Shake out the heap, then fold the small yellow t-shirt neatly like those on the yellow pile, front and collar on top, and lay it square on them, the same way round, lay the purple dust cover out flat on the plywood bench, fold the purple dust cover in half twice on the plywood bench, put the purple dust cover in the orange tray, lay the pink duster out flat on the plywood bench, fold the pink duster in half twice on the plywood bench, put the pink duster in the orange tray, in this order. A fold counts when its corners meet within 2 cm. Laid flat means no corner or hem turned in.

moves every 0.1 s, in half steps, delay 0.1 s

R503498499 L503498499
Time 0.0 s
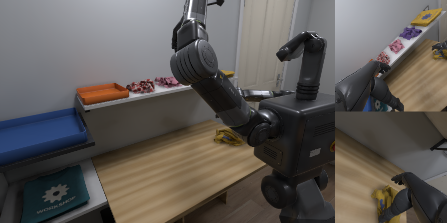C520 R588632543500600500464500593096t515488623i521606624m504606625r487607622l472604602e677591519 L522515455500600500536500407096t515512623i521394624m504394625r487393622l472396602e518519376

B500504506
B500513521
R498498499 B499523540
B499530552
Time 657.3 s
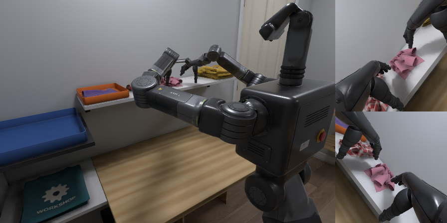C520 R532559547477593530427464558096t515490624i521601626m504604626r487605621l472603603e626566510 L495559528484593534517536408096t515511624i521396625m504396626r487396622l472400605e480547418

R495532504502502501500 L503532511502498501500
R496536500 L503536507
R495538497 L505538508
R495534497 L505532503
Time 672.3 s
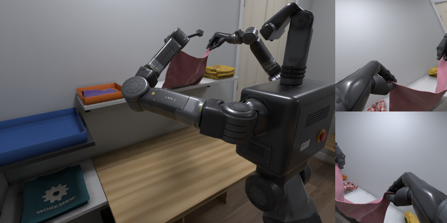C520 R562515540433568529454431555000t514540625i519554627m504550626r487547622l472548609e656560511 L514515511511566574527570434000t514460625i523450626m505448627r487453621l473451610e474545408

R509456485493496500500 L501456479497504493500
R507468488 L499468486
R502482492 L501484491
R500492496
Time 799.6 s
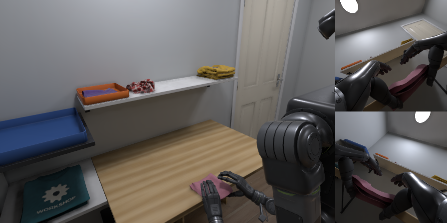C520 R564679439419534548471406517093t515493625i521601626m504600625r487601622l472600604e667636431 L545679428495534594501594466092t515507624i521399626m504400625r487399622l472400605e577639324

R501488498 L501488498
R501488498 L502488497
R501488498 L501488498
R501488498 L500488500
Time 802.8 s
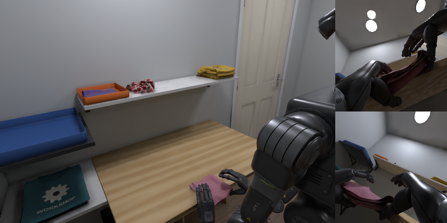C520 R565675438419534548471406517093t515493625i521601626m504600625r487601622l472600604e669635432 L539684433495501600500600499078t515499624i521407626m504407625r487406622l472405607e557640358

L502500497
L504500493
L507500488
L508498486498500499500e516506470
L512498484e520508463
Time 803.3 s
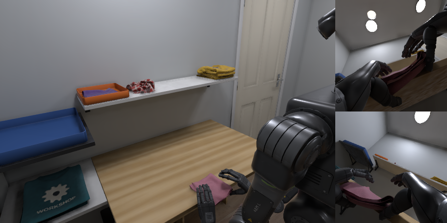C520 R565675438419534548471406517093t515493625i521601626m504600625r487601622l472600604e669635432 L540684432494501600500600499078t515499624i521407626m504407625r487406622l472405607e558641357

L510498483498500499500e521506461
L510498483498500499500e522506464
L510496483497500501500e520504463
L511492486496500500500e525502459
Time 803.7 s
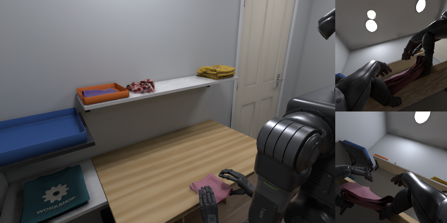C520 R565675438419534548471406517093t515493625i521601626m504600625r487601622l472600604e669635432 L542683428495502600500600498078t515499624i521407626m504407625r487406622l472405607e562642349

L510490487494500499500
L508488491
L506490494497500501500
L501494498
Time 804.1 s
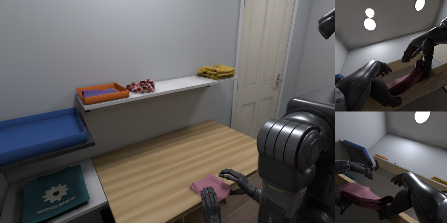C520 R565675438419534548471406517093t515493625i521601626m504600625r487601622l472600604e669635432 L544682426495506600501600494078t515499624i521407626m504407625r487406622l472405607e567642341

L500498500498500499500
hold
hold
hold
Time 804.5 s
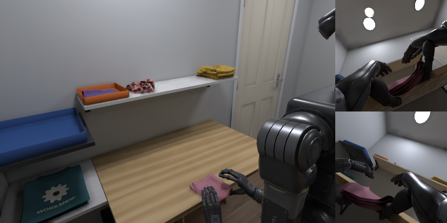C520 R565675438419534548471406517093t515493625i521601626m504600625r487601622l472600604e669635432 L545681425495507600501600493078t515499624i521407626m504407625r487406622l472405607e569642339

hold
R502502501t500501500i500499500r500498500l500498501 L499496502496500500500t500498500m500501500r500503500l500503501
Rt500504501i500498501m500498500r500494500l500496502 L499492502492500502500i500502500m500502500r500502500l500502501
R502504501498502499500t500501500i500498500r500499500l500499500 L500492500490500501500t500496500i500501500m500501500r500505500l501504502
R500504500t500503500i500496500m500495500r500496500l500497501 L500492500490500501500t500491500i500504500m500503500r500504500l501504501e510496469
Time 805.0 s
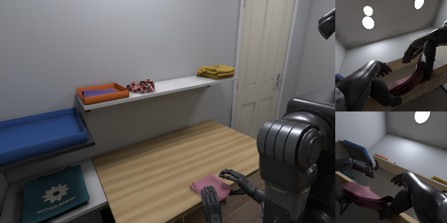C520 R565675438419534548471406517091t515494625i521600626m504600625r487598622l472599605e669635432 L545681425495509599501600491076t515498624i521407626m504407625r487408622l472407608e570642337

R500504500i500498499r500498500 L502492501489500498500t500498500i500499500m500501500r500501500l500501500e508496467
R500502500t500503499i500498499m500495500r500496500l499498501 L502492501491500499500i500501500m500503500r501500500l500499500
R502504501t500503499i500497499m500496500r500497500 L502492501489500498500i500502500l500501501
R502504501501500503500t500503500i500495500m500495500r500496500l499499501 L501494503488500500500t500499500i500502500m500503500r500502500l500502501
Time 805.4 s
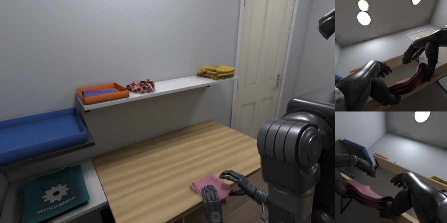C520 R565676438420535549471406518083t515498625i521596625m504595625r487595622l473592608e669635431 L545680425495516599501599484070t515494624i521408626m504409625r487411622l472409608e572641331

R502504501t500505500i500494500m500496500r500496500 L502494501488500500500t500499500i500499500m500500501
R501504498t500505500i500497500m500499500r500494500l500496501 L499494502488498500500t500494500i500501500m500501500r500504500l500503500
R500504500t500510500i500495500m500498500r500495500l500497501 L499494502489498498500t500498500m500502500r500502500l500501500e518494485
R502504501502500501500t500503500i500495500m500495500l500495501 L499494502491500499500t500496500i500504500m500505500r500504500l500503500
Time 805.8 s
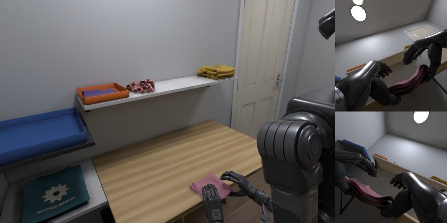C520 R566677438419533549472406518072t515503624i521590625m504590625r487590622l472591609e669636431 L545679425495525597501597475068t515493624i521410626m504411626r488413622l473412609e575640326

R502504501t500505500i500494500r500496500 L502496501493500500500i500504500m500505500l500502500
Rt500504500i500494500m500495500r500495500l500495500 L501500503496500500500t500495500i500504500m500505500r500505500l500505500
R500502500i500495500m500495500r500495500 L501502503496500500500i500504500m500505500
R501502503t500504500i500495500m500495500r500495500l500497500 L499500502496500500500t500496500i501504500m500505500r500505500l500504500
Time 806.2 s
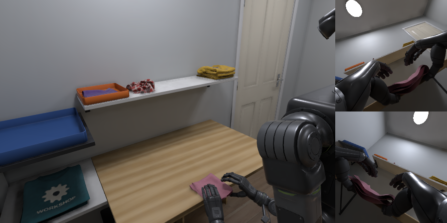C520 R566678438419532549472405517060t515509624i521584625m504585625r487584622l472585610e668636430 L545678425495530595502595470059t515489624i520414626m504417625r488417622l473416609e577639324

R502504501t500504500i500495500m500495500r500495500l500496500 L498500499t500496500i501504500m500505500r500504500l500503500
Rt499504500i500495500m500495500r500495500l500496500 L498500499497500501500t500496500i500505500m500505500r500505500l500504500
R500502500t499504500i500495500m500495500r500496500l500497500 L498500499t500496500i500505500m500504500l500504500
R499502502t500504500i500495500m500495500r500495500l500496500 L500500500t500496500i500505500m500505500r500505500l500504500
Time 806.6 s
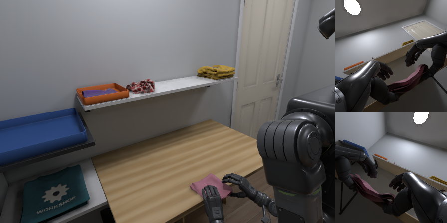C520 R566678438419532549472405517050t515514624i521577625m504579625r487578622l472580610e668636430 L545679425495532595501595468048t515484624i521419626m504423625r488422622l473420609e577639323

Rt500504500m500495500l500496500 L500502500t499496500i500505500l500504500
R502502501t500504500i500496500m500495500r500495500 Lt499496500i500505500m500505500r500505500l500504500
R502502501t500504500i500497500m500496500l500496500 L497502501t500496500i500506500l500504500
R502502501t500505500i500496500m500495500r500495500l500496500 Lt500496500i500506500m500505500r500504500l500504500
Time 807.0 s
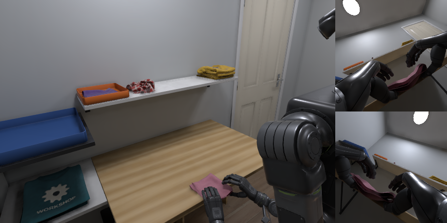C520 R567679437419532549472405517039t515518624i521572625m504573625r487573622l472576609e668636430 L545679425495532595501595468038t515480624i521426626m504428625r488428622l473425609e577639323

R500502500t500505500i500496500l500496500 L498502499t500496500i500505500m500503500l500503500
Rt500505500i500496500m500495500r500495500l500495500 Lt500496500i500506500m500504500r500504500l500505500
R500502500t500505500i500496500r500497500l500496500 L500502500t500496500i500504500
Rt500505500i500496500m500495500r500496500l500495500 L500502500t500496500i500505500m500504500r500505500l500505500
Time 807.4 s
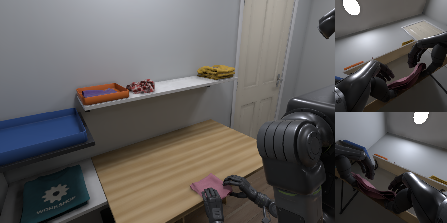C520 R567679437419533549472405517029t515524625i521567625m504567625r487567622l472571610e668636430 L545679424495532595501595468028t515475624i521432626m504433625r488432622l472430609e577639323

R502502501t500505500i500496500l500496500 Lt500496500
Rt500503499i500499500m500499500r500495500l500494500 L497502501t500498500m500501500r500505500l500505500
R502502501t500508498i500496499m500498499r500494500l500494500 Lt500492498i500505498m500502499r500506500l500506500
Rt501514496i500493498m500496499l500495500 L498502499t500496500i500503500m500503500r500502500l500502500
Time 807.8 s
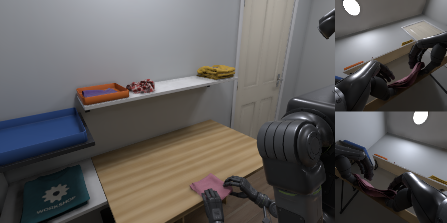C520 R567680437419532549472405517019t515529624i521563625m504563625r487563622l472565610e668636429 L545680424495532595501595468019t515471624i521437626m504436625r488437622l472435609e577639323

Rt501516495i500492497m500495498 Lt500496499i500503499m500501499r500504500l500503500
Ri500494498r500498500 Lt501493498i500504499m500502499l500502500
R499500502m500497499l500498500 Lt500498500i500502500m500504500r500502500l500501500
Li500502501m500503501r500506500l500506500
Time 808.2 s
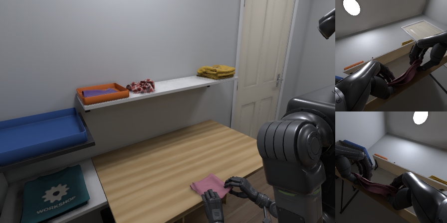C520 R567680437419532549472405517002t516541621i521557623m504559624r487558622l472560610e668636429 L545680424495532595501595468010t515465623i521442624m504439624r488442622l472440609e577639323

Ri499496499r500499500 Lt499501502i500501501m500503501
Rt500506498i499495499r500499500 Lt499498501i500504500m500504500r500506499l500506500
Rm500498500 Lt500496500i500505500m500505500r500506499l501506500
Rt501507498r500498500l500499500 Lt500495500i500505500m500505500r500505500l500506500
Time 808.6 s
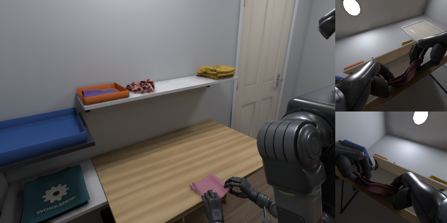C520 R567680437419532549472405517002t516541621i520558624m504558624r487557622l472558610e668636429 L545680424495532595501595468006t515464624i521444625m504443625r488448622l472446610e577639323

Rt501508498i500494499m500497500 Lt500495500i500505500m500505500r500504500
Rl500498500 Lt500493500i500507499m500505500
Rt501509497i500493498m500497499r500498500 Lt500497499i500507498m500506499
Rt501510497i500493498m500496499l500498500 Lt500492498i499506498m500502499
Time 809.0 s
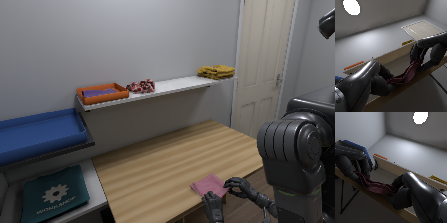C520 R567680437419532549472405517002t516541622i520557625m504557624r487555622l472557610e668636429 L545680424495532595501595468002t515464626i522446627m504447626r487451622l472451610e577639323

Ri500492498r500498500 Lt501484495i499509497m500504497
Lt502477493i498511496m501505497
Rt501511496i500491497m500496499r500498499l500498500 Lt502475491i498514495m501507497
Rt501512496r500498499
hold
Ri499491497m501496498r500498500
Rm501495498l501499500
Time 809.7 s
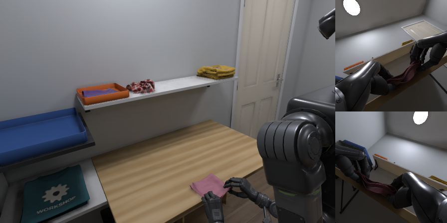C520 R567680437419533549472405517001t516540623i521557625m504556625r487552622l472554610e668636429 L545680424495532595501595468001t515464626i520447626m504448626r487451622l472451610e577639323

Rt500513495
hold
Ri499490496
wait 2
R501488498498500499500t501513495 L499488497497502498500
R503474495497502498500 L499474497495504497500
R502452497496506495500 L496452502492508498500
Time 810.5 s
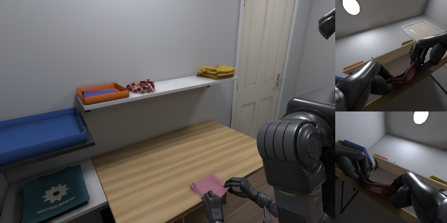C520 R568679437419533549472406518001t516540623i520557625m504556625r487552622l473553610e668636430 L545679423496534594502594467001t515464626i520447626m504448626r487451622l472451610e577639322

R497436501494512491500 L492436514489514498500
R492434509494516491500 L485432524490518501500e450494463
R489442514494520491500 L480442532490520501500e429500478
R485448521495522492500 L475448541492522502500e417502494
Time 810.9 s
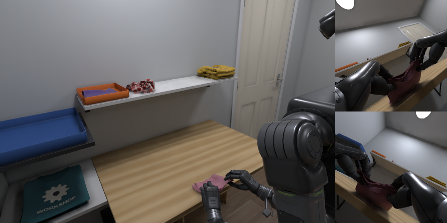C520 R567667437426540554469408524001t516540623i520557625m504555625r487552622l473553610e675635431 L544667426505540592498592460001t515464626i520447626m504448626r487452622l472452610e573637314

R483452525494522494500 L474452547493522500500e409502508
R482454529494522494500 L473452552493522500500
R481454531494522494500 L475452553490522501500
R480450530496522495500 L476448551492520502500
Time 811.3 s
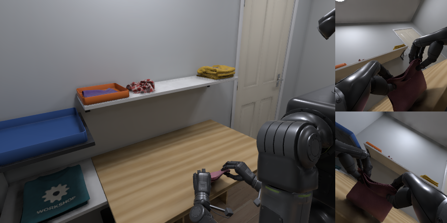C520 R564657443438546563469411533001t516540623i520557625m504555625r487552622l473553610e675636428 L539657436519545587491589456001t515464626i520447626m504448626r487452622l472452610e554637315

R481446528495520497500e472506492 L475446548493518503500
R480444530495520497500e470506496 L476444551495518501500
R479442531495518497500e465506495 L475442553495518501500
R479440531495518497500e462508493 L479442550493518503500
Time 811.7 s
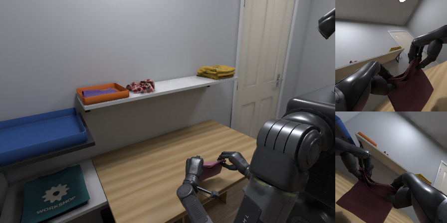C520 R560647449449550570471413540001t516540623i520557625m504555625r487552622l473553610e670637426 L535647446530550581484587453001t515464626i520447626m504448626r487452622l472452610e535634322

R481436531495518497500e459506494 L479438546493518503500
R482436529497516498500e460502497 L481436540495514501500
R484436526497510498500e464500501 L482434533496510502500
R485432524497506498500e465498507 L486430531496506502500
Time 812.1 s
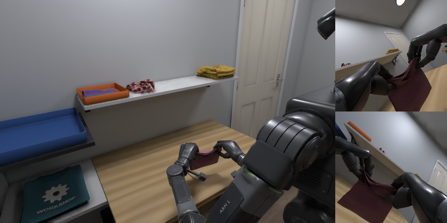C520 R557634455458553574474415546001t516540623i520557625m504555625r487552622l473553610e662638425 L531635454538553575477585452001t515464626i520447626m504448626r487452622l472452610e519628332

R488428523498504499500e467496512 L488428528497504501500
R489426522498504499500e464494513 L489426526499504502500
R489426522498504499500e461492514 L488426523498504503500
R488428523497502498500e460490515 L488426523
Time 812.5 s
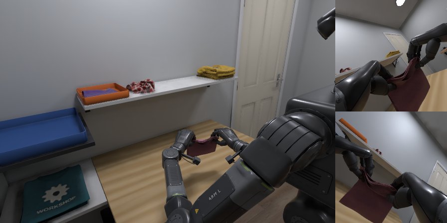C520 R554620459461555574475417549001t516540623i520557625m504555625r487552622l473553610e655638427 L528620460540555573474583451001t515464626i520447626m504448626r487452622l472452610e509621338

R487428525498498499500e461486521 L488426523497498501500
R487428525498496499500e464484528 L488430523497494501500
R487428525498494499500 L488428523497494501500
R487428525497492501500 L486428522499494502500
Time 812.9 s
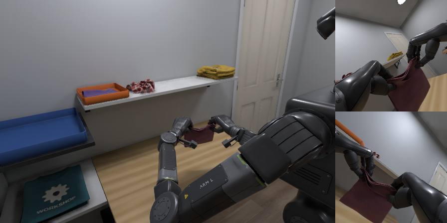C520 R550606464461557572473418550001t516540623i520557625m504555625r487552622l473553610e647635431 L525606465538557573474582449001t515464626i520447626m504448626r487452622l472452610e500612342

R488430528497492501500 L486428522499492502500e461440518
R487428529498494499500 L488430520496492502500e462436517
R485428528498494499500 L486428519496492502500e466436517
R485430528497494498500 L486430519497494501500e472440518
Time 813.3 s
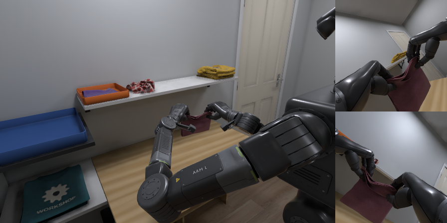C520 R547591470458558569470419550001t516540623i520557625m504555625r487552622l473553610e639630438 L521592469534559573476581446001t515464626i520447626m504448626r487452622l472452610e492600346

R488434528498494499500e467456550 L486432519499494502500
R491446523498494499500e479452557 L489444514499494502500
R494460517e487462544 L494458510
R498478508 L498478503
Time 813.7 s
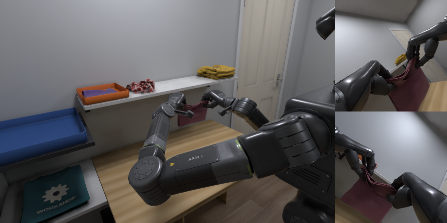C520 R544580475456560566467420550001t516540623i520557625m504555625r487552622l473553610e633622447 L518580473531560574478580444001t515464626i520447626m504448626r487452622l472452610e487588350

R502490501
hold
hold
L504496500
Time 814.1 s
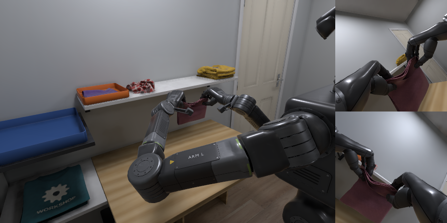C520 R543578476455560566467420550001t516540623i520557625m504555625r487552622l473553610e632619450 L517578473531560574478580444001t515464626i520447626m504448626r487452622l472452610e487587351

hold
hold
hold
hold
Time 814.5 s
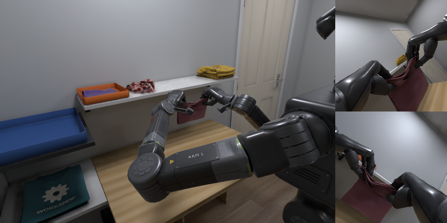C520 R543578476455560566467420550001t516540623i520557625m504555625r487552622l473553610e632619450 L517578474531560574478580444001t515464626i520447626m504448626r487452622l472452610e487587351

R507498497 L507496497
R508498495
L507496497
hold
